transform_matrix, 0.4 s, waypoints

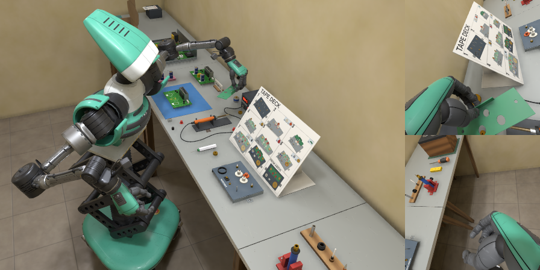R 362 -421 201, 32 73 -61, 54 -66 -52, 15, tips 15 26 124, 15 68 125, 7 44 74, -10 41 66, -22 39 59. L 435 406 199, -1 -3 -100, -96 27 1, 0, tips 15 -41 124, 24 -54 125, 7 -54 125, -10 -43 56, -22 -41 51. Base. Camera 782 -1163 1096, -25 76 -60, 95 32 2
right matrix: 0.781 0.540 0.315 0.362 0.164 -0.664 0.730 -0.421 0.603 -0.518 -0.607 0.201; gripper: 0.015; thumb: 0.015 0.026 0.124; index: 0.015 0.068 0.125; middle: 0.007 0.044 0.074; ring: -0.010 0.041 0.066; little: -0.022 0.039 0.059
left matrix: -0.271 -0.962 -0.015 0.435 -0.962 0.271 -0.034 0.406 0.036 0.005 -0.999 0.199; gripper: 0.000; thumb: 0.015 -0.041 0.124; index: 0.024 -0.054 0.125; middle: 0.007 -0.054 0.125; ring: -0.010 -0.043 0.056; little: -0.022 -0.041 0.051
base: 0.000 0.000 0.000

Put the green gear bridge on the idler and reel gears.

right matrix: 0.781 0.540 0.315 0.362 0.164 -0.663 0.730 -0.421 0.603 -0.518 -0.606 0.201; gripper: 0.016; thumb: 0.016 0.026 0.124; ring: -0.010 0.041 0.065
left matrix: 0.100 -0.995 -0.015 0.478 -0.993 -0.099 -0.068 0.261 0.066 0.022 -0.998 0.211; thumb: 0.016 -0.049 0.121; index: 0.022 -0.050 0.123; middle: 0.006 -0.051 0.123; little: -0.021 -0.041 0.051
